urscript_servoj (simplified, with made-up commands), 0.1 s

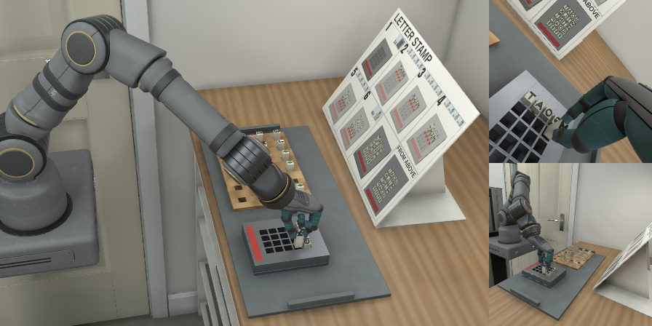R joints 4 32 -35 94 60 39 -69, 537 -214 72, 0 0 -100, 100 -3 0, 2, tips 13 28 104, 13 49 106, 6 37 53. Torso joints 533. Base. Camera 232 -1017 913, 19 76 -63, 98 -22 3
servoj([0.0663, 0.5521, -0.6102, 1.6332, 1.0403, 0.6890, -1.2062])
rq_move(248)
set_thumb([0.013, 0.028, 0.104])
set_index([0.013, 0.049, 0.106])
set_middle([0.006, 0.037, 0.053])
set_torso([0.533])
set_base([0.000, 0.000, 0.0000])

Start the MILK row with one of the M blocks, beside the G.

servoj([0.0753, 0.5614, -0.5972, 1.6416, 1.0584, 0.6753, -1.2272])
rq_move(254)
set_thumb([0.014, 0.040, 0.101])
set_index([0.015, 0.037, 0.101])
set_base([0.000, 0.000, 0.0003])
